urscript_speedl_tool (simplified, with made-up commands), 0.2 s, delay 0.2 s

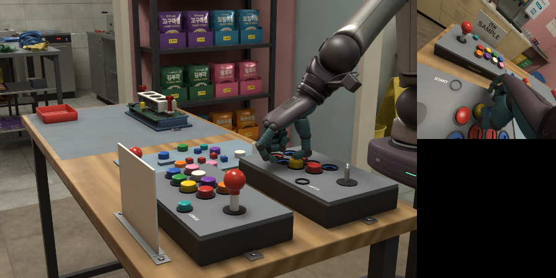R 147 308 897, 0 100 0, -97 0 -24, 21, tips 16 22 106, 17 72 108, 7 43 74, -10 41 66, -21 39 60. Camera 363, 0 28 96, 100 1 0

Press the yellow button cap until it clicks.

speedl(in_tool([-0.003, -0.009, 0.011, -0.01, 0.00, 0.00]), a=5)
rq_move(198)
set_thumb([0.000, 0.000, 0.000])
set_index([0.000, 0.000, 0.000])
set_middle([0.000, 0.000, 0.000])
set_ring([0.000, 0.000, 0.000])
set_little([0.000, 0.000, 0.000])
